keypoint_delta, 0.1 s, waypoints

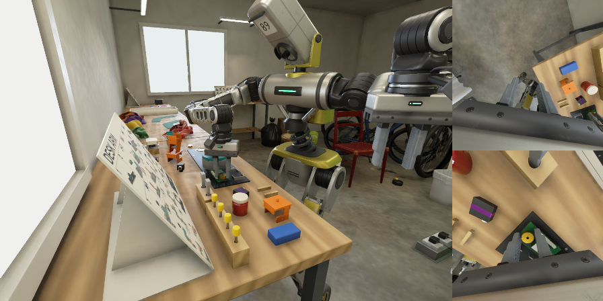R -16 310 665, 0 100 -1, -98 0 20, 29. L 309 143 360, 0 100 0, -95 0 31, 38. Base. Camera 352, 0 32 95, 100 1 0

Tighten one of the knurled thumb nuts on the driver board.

R503500500500500535501500466 L500500501500500498500500498 B500500500
